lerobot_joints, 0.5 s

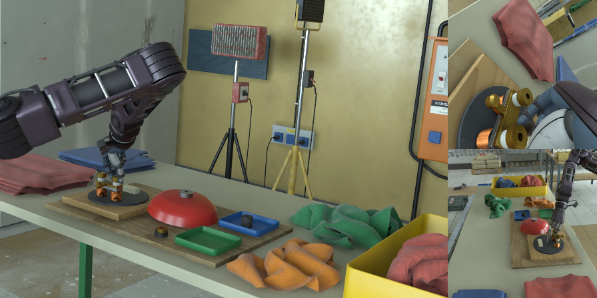R joints 121 34 -136 113 86 -19 2, 496 -52 101, 24 -9 -97, 30 95 -1, 18, tips 13 18 104, 13 61 105, 6 36 62, -8 34 54, -18 33 49. Torso joints 564. Base. Camera -644 -1061 505, 84 51 -20, 53 -84 7
{"j1.pos": 121.0, "j2.pos": 33.9, "j3.pos": -136.3, "j4.pos": 112.6, "j5.pos": 86.4, "j6.pos": -18.9, "j7.pos": 2.5, "grip.pos": 22, "thumb_x.pos": 12.7, "thumb_y.pos": 18.1, "thumb_z.pos": 104.4, "index_x.pos": 13.0, "index_y.pos": 61.1, "index_z.pos": 105.3, "middle_x.pos": 5.6, "middle_y.pos": 36.2, "middle_z.pos": 61.7, "ring_x.pos": -8.0, "ring_y.pos": 34.2, "ring_z.pos": 54.3, "little_x.pos": -18.0, "little_y.pos": 32.8, "little_z.pos": 49.0, "t1.pos": 564.0, "forward.pos": 0.0, "left.pos": 0.0, "turn_left.pos": 0.0}

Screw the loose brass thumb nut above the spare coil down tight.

{"j1.pos": 100.6, "j2.pos": 40.6, "j3.pos": -109.1, "j4.pos": 96.7, "j5.pos": 125.3, "j6.pos": -46.8, "j7.pos": -71.9, "grip.pos": 22, "thumb_x.pos": 12.9, "thumb_y.pos": 18.5, "thumb_z.pos": 104.4, "index_x.pos": 13.0, "index_y.pos": 61.2, "index_z.pos": 105.3, "middle_x.pos": 5.6, "middle_y.pos": 36.2, "middle_z.pos": 61.8, "ring_x.pos": -8.0, "ring_y.pos": 34.2, "ring_z.pos": 54.5, "little_x.pos": -17.9, "little_y.pos": 32.8, "little_z.pos": 49.1, "t1.pos": 564.4, "forward.pos": 0.1, "left.pos": 0.0, "turn_left.pos": 0.0}
